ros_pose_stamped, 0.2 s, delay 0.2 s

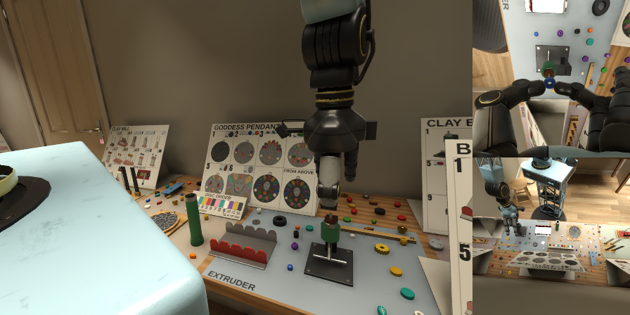R 531 41 936, 4 2 -100, 91 41 4, 13, tips 0 -22 158, 30 111 168, 0 15 160, -30 113 166. Camera 153 -163 1141, 59 77 -26, 78 -62 -8
pose: {position: {x: 0.5313, y: 0.0409, z: 0.9357}, orientation: {x: 0.543, y: 0.840, z: 0.018, w: 0.011}}
gripper: {position: 0.0128}
thumb: {thumb_x: 0.0000, thumb_y: -0.0216, thumb_z: 0.1575}
index: {index_x: 0.0303, index_y: 0.1106, index_z: 0.1679}
middle: {middle_x: 0.0000, middle_y: 0.0145, middle_z: 0.1601}
ring: {ring_x: -0.0303, ring_y: 0.1134, ring_z: 0.1664}

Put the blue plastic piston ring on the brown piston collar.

pose: {position: {x: 0.5311, y: 0.0392, z: 0.9331}, orientation: {x: 0.541, y: 0.841, z: 0.014, w: 0.013}}
gripper: {position: 0.0000}
thumb: {thumb_x: 0.0000, thumb_y: -0.0198, thumb_z: 0.1567}
index: {index_x: 0.0303, index_y: 0.1105, index_z: 0.1680}
middle: {middle_x: 0.0000, middle_y: 0.0115, middle_z: 0.1582}
ring: {ring_x: -0.0303, ring_y: 0.1171, ring_z: 0.1627}
